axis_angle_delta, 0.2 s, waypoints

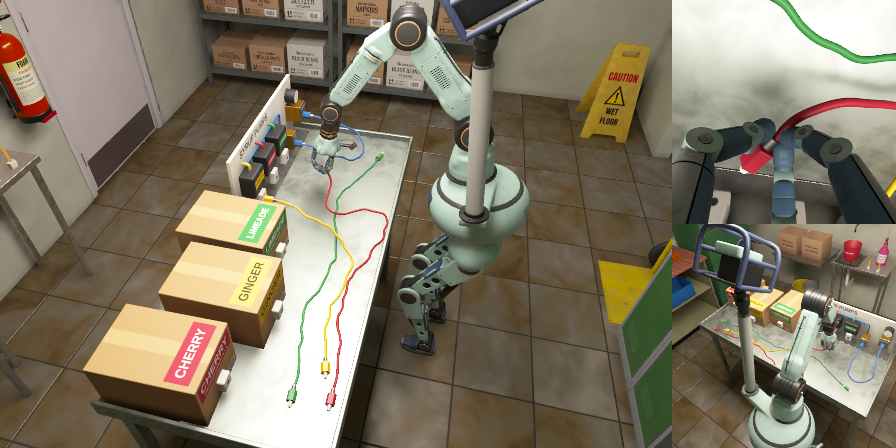R 441 109 77, 11 4 -99, 15 99 5, 3, tips 0 -17 146, 2 3 146, -7 4 142. Base. Camera -135 1392 1154, 28 -67 -69, -93 -38 0

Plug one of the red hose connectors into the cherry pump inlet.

position: 2.4 4.1 -0.5; rotation: 0.04 -0.05 1.00 9.3; gripper: 1.7; thumb: 0.0 2.4 -1.4; index: -2.9 -1.8 -2.7; middle: 2.1 -1.2 -1.5
base: 0.0 0.0 0.0
